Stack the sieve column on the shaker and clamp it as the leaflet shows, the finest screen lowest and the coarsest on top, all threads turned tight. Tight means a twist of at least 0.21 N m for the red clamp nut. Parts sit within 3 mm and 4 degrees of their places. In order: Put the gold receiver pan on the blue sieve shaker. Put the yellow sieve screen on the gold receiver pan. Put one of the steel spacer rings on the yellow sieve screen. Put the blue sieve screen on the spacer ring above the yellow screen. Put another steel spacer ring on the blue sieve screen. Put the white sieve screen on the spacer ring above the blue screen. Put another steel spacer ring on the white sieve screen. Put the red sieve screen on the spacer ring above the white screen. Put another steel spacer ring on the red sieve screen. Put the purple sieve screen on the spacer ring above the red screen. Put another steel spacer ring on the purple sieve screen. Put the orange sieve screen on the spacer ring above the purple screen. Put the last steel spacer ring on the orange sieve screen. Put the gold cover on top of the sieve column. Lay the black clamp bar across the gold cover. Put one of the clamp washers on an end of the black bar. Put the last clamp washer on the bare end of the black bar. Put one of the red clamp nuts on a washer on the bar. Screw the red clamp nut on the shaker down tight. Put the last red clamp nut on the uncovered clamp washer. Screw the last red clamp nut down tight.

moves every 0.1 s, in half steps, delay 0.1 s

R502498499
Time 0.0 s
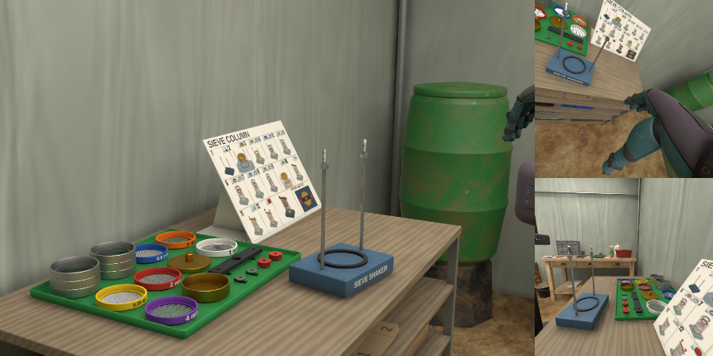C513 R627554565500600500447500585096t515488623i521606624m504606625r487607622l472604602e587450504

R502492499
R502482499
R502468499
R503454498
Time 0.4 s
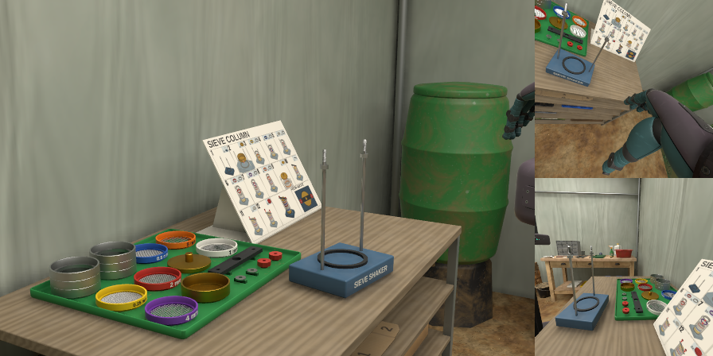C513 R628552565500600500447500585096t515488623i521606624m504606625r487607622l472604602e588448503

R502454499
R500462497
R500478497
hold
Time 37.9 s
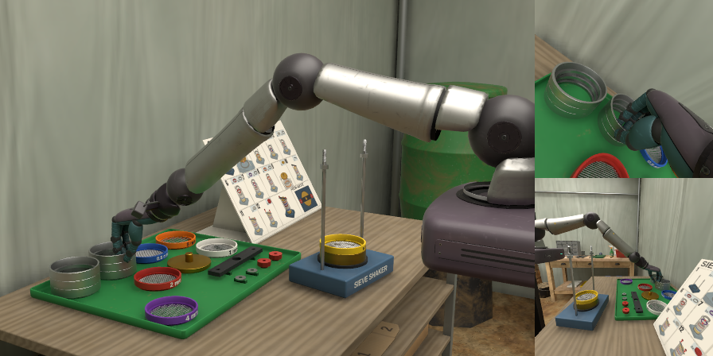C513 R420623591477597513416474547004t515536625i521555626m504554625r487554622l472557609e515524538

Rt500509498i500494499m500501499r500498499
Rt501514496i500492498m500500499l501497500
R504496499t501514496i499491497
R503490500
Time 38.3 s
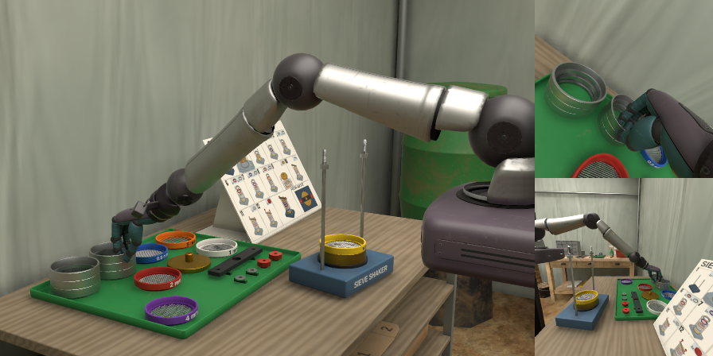C513 R420623591477597513416474547002t515537625i521555626m504554624r487554622l472551609e515524538

R503478500r501497499
R503462500t500512496
R504450499
R503450498
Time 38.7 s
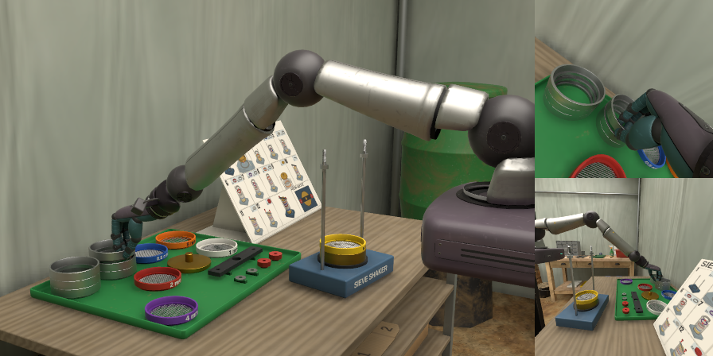C513 R420620591477597513416474547001t516538625i521555626m504553624r487554622l473551609e516522539

R503458498
R502474499
hold
hold
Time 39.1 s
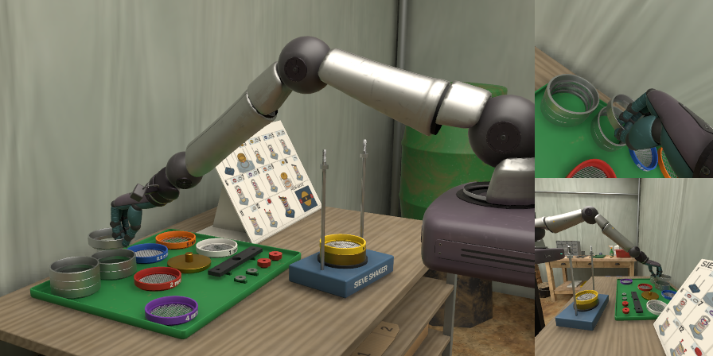C513 R420614590477597513416474547001t516538625i521555626m504553624r487554622l473551609e518516540

hold
R503496500
hold
R504496499
R511490502
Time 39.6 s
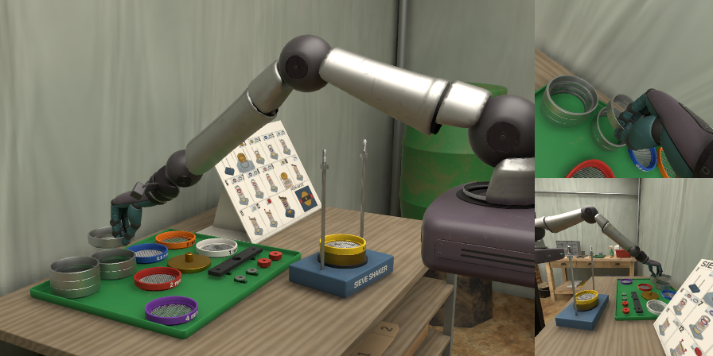C513 R420613591477597513416474547001t516538625i521555626m504553624r487554622l473551609e518516540

R524478505
R548464511
R578454517500498500500e528430497
R602446524e539414496
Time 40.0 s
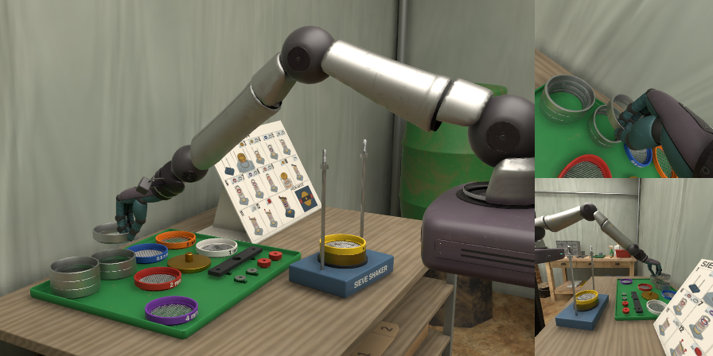C513 R425609592477597513416474547001t516538625i521555626m504553624r487554622l473551609e520509539

R618444524e549408499
R628444524500498500500e556410505
R631446525t499511496r501496498e563414511
R634448525500496500500e568418514
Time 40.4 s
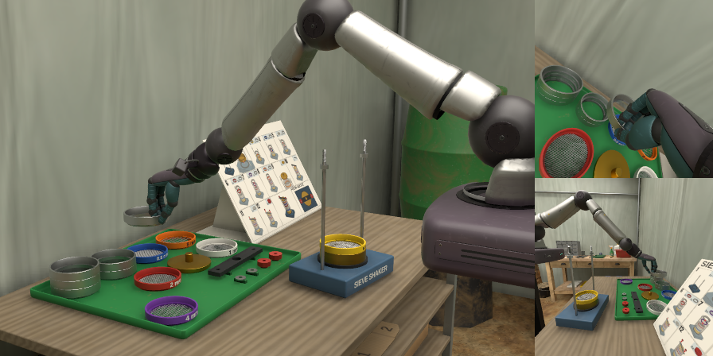C513 R444600596477596513415473546001t515538625i521555626m504553624r487554622l473551609e528495539

R635450527
R635452524500496500500
R637454523
R637458520500496500500
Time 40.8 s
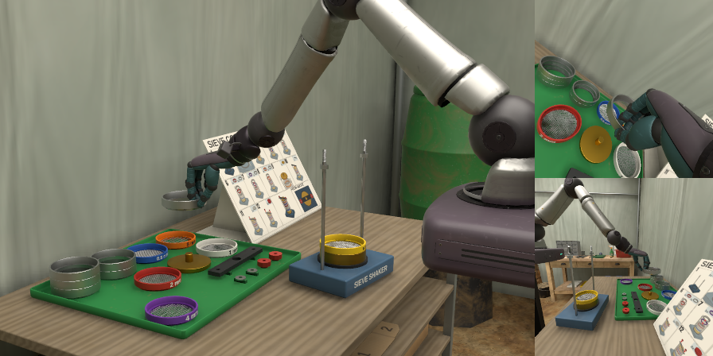C513 R465593600476596513414473544001t515538625i521554626m504553624r488554622l473551609e539483541

R637462520
R639468519
R641472515500496500500
R643480511
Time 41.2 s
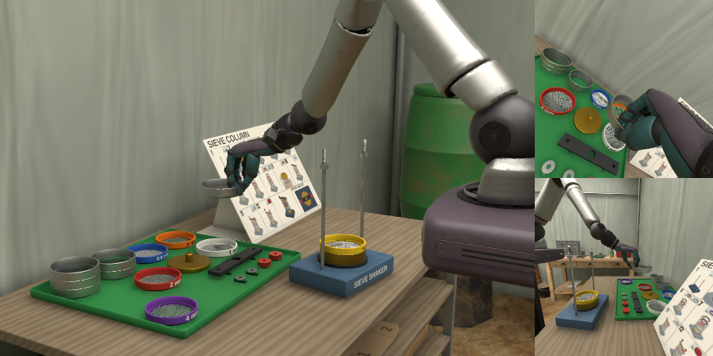C513 R484588603476596513414473543001t515538625i521554626m504553624r488554622l473551609e548476542

R642490504
R642504496500496500500
R642516489
R636530478
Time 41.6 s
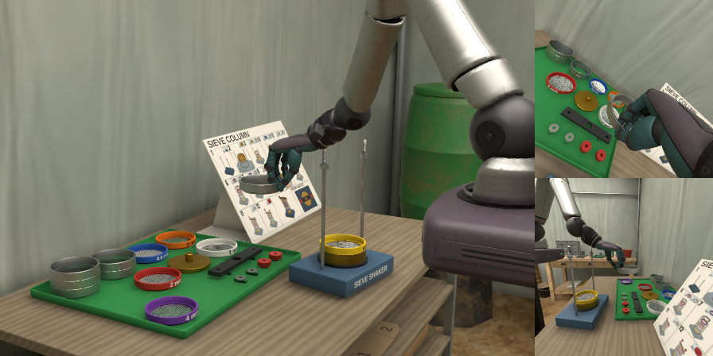C513 R507586604476596513413473541001t515538624i521554626m504553624r488554622l473551609e559471543

R633542471498496501500
R626554461
R621560458e509528548
R613566451500498500500e506536555
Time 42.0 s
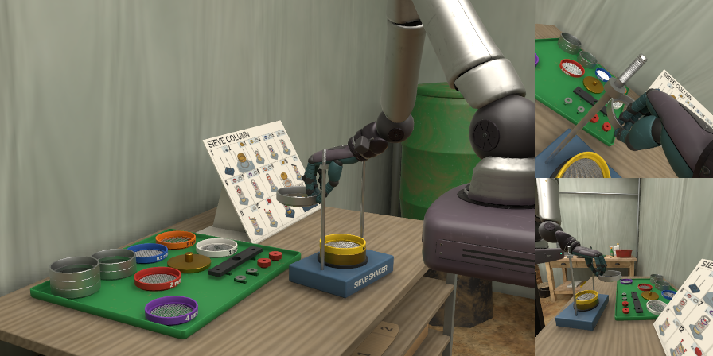C513 R530595599475596512412473540001t515538624i521554626m504553624r488554622l473551609e564472550

R605566450
R591562452
R576554458
R556542468
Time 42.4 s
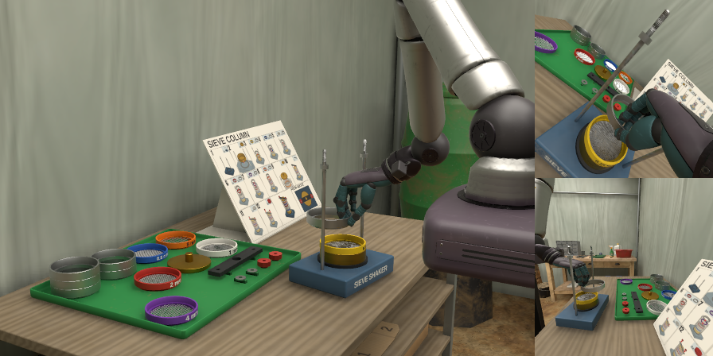C513 R545605592475596512412472539001t515538624i521554626m504553624r488553622l473551609e565479560

R538530477
R520518487499498498500
hold
hold
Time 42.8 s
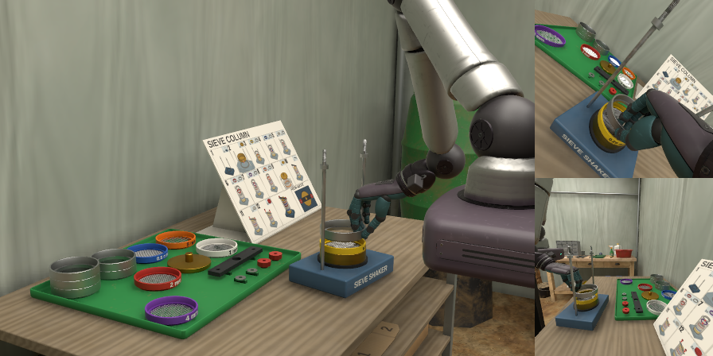C513 R550609589476596511412473539001t515538624i521554626m504553624r488554622l473551609e566483564

R503500498500500500500
R502498499
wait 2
R500504497501500502500
R499510496500500503500
R501514494
